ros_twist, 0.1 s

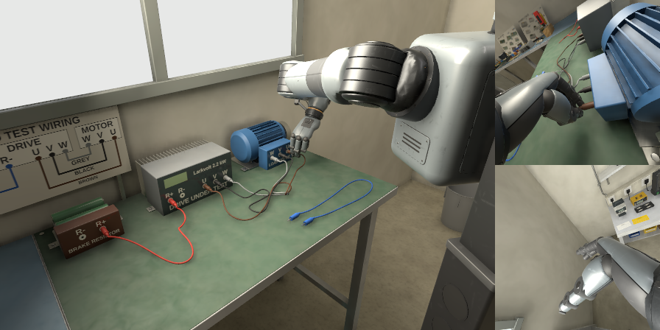R 447 -307 567, 76 52 -39, 42 -85 -32, 96, tips 17 -13 122, 29 106 123, 6 107 125, -18 107 121. L 580 205 52, 9 10 -99, 77 -64 1, 0, tips 14 -40 123, 24 -56 125, 6 -51 125, -13 -41 63. Base. Camera -474 517 566, 88 -11 -46, -14 -99 -3

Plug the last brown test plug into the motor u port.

right_twist: {linear: {x: -0.007, y: -0.002, z: 0.002}, angular: {x: 0.00, y: 0.00, z: 0.00}}
right_gripper: {position: 0.096}
right_thumb: {thumb_x: 0.000, thumb_y: 0.000, thumb_z: 0.000}
right_index: {index_x: 0.000, index_y: 0.000, index_z: 0.000}
right_middle: {middle_x: 0.000, middle_y: 0.000, middle_z: 0.000}
right_ring: {ring_x: 0.000, ring_y: 0.000, ring_z: 0.000}
left_twist: {linear: {x: 0.023, y: 0.008, z: -0.001}, angular: {x: -0.15, y: -0.11, z: -0.01}}
left_gripper: {position: 0.000}
left_thumb: {thumb_x: 0.000, thumb_y: 0.000, thumb_z: 0.000}
left_index: {index_x: -0.009, index_y: 0.010, index_z: 0.005}
left_middle: {middle_x: 0.000, middle_y: 0.000, middle_z: 0.000}
left_ring: {ring_x: 0.000, ring_y: 0.000, ring_z: 0.000}
cmd_vel: {linear: {x: 0.000, y: 0.000}, angular: {z: 0.00}}
